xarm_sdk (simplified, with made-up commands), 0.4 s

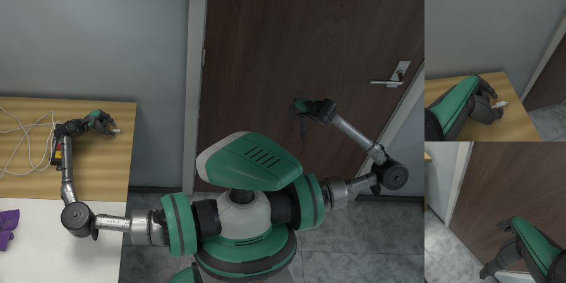R 397 -280 980, -1 1 -100, 100 0 -1, 96, tips 15 -12 123, 21 106 124, 4 106 125, -13 107 122, -28 104 102. L 619 345 808, -13 -63 -76, -98 21 -1, 13, tips 15 -27 125, 15 -67 125, 6 -43 74, -10 -40 66, -21 -39 59. Base. Camera -551 363 2500, 51 -18 -84, -24 -97 6
right.set_servo_cartesian([396.8, -280.3, 980.2, -179.4, -0.3, 90.1])
right.set_gripper_position(850)
right.move_thumb(15.0, -12.0, 123.1)
right.move_index(21.1, 105.6, 124.2)
right.move_middle(4.0, 106.3, 125.3)
right.move_ring(-12.5, 106.7, 121.6)
right.move_little(-28.1, 104.4, 102.2)
left.set_servo_cartesian([618.5, 344.7, 808.3, -179.2, -40.2, -102.6])
left.set_gripper_position(117)
left.move_thumb(15.0, -26.8, 124.5)
left.move_index(14.9, -67.0, 125.2)
left.move_middle(6.2, -43.1, 74.1)
left.move_ring(-9.8, -40.0, 66.0)
left.move_little(-21.4, -39.5, 59.2)
base.move(0.0, 0.0, 0.0)

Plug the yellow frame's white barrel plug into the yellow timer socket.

right.set_servo_cartesian([396.8, -280.2, 980.2, -179.4, -0.3, 90.1])
left.set_servo_cartesian([619.2, 341.1, 794.0, -179.2, -40.3, -102.3])
left.move_thumb(15.1, -27.2, 124.5)
left.move_index(14.7, -66.4, 125.1)
left.move_middle(6.3, -43.3, 74.1)
left.move_ring(-9.8, -39.9, 66.0)
left.move_little(-21.2, -39.5, 58.9)
base.move(-0.1, 0.0, 0.0)
